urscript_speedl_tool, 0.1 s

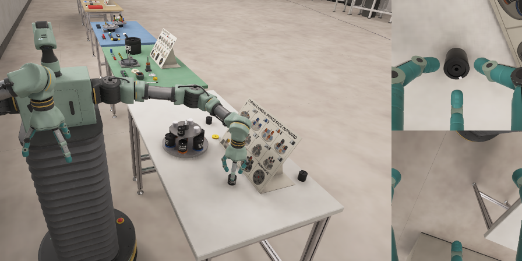R -430 545 754, 0 100 0, 93 0 37, 142, tips 0 -82 147, 71 41 147, -71 41 147. L 208 805 986, 0 100 0, 95 0 31, 51, tips 0 33 146, 29 -16 146, -29 -16 146. Base. Camera 866, 3 52 86, 100 -5 0

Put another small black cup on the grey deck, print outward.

speedl(in_tool([0.000, 0.000, 0.000, 0.00, 0.00, 0.00]), a=5) # right
rq_move(0) # right
set_thumb([0.000, 0.000, 0.000]) # right
set_index([0.000, 0.000, 0.000]) # right
set_middle([0.000, 0.000, 0.000]) # right
speedl(in_tool([0.005, 0.008, 0.091, 0.00, 0.00, 0.00]), a=5) # left
rq_move(168) # left
set_thumb([0.000, -0.021, 0.000]) # left
set_index([-0.021, 0.010, 0.001]) # left
set_middle([0.021, 0.010, 0.001]) # left
set_base([0.000, 0.000, 0.00])
